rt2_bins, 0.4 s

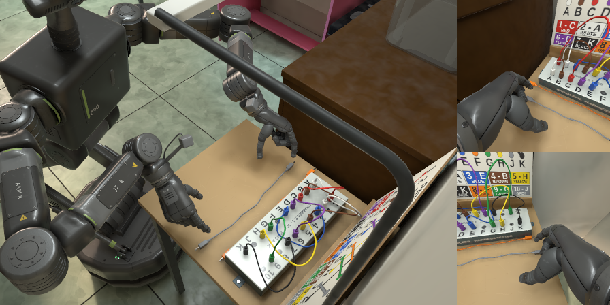R 478 -156 87, 36 34 -87, 61 -79 -5, 54, tips 15 0 125, 15 94 125, 6 43 75, -10 40 66, -21 39 59. L 590 94 87, 20 -44 -88, -89 -46 3, 55, tips 15 1 124, 15 -95 125, 7 -44 74, -10 -40 66, -22 -39 59. Base. Camera 714 -543 900, -24 57 -79, 92 39 0

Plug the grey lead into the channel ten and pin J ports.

0 130 121 132 108 145 145 163 128 139 128 128 115 128 128 128 128 128 128 128 128 128 128 131 130 126 159 133 114 163 128 117 128 128 141 128 128 128 128 128 128 128 128 128 128 128 128 128
